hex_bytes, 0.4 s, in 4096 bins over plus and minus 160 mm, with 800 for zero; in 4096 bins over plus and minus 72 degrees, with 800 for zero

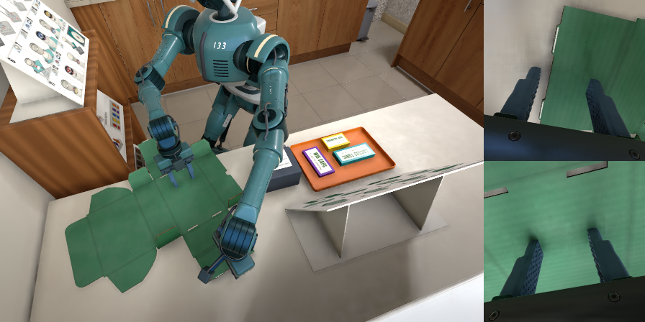R -225 701 494, 10 98 -15, 84 0 54, 50. L -63 693 224, -17 98 10, -53 -17 83, 50. Base. Camera 717, -3 78 63, 100 4 0

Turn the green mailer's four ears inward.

8057FE82A8008008008BF7FF7FF8328008008008AA800800800
